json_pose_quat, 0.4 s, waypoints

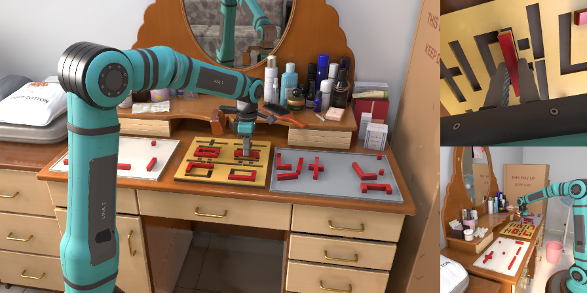R 598 -346 53, 0 0 -100, -100 6 0, 13. Camera -555 -415 696, 87 12 -48, 13 -99 -2
{"arm": {"position": [0.598, -0.346, 0.053], "rotation": [0.001, 0.687, -0.727, 0.001], "gripper": 0.013}}

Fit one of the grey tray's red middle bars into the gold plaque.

{"arm": {"position": [0.599, -0.346, 0.033], "gripper": 0.000}}
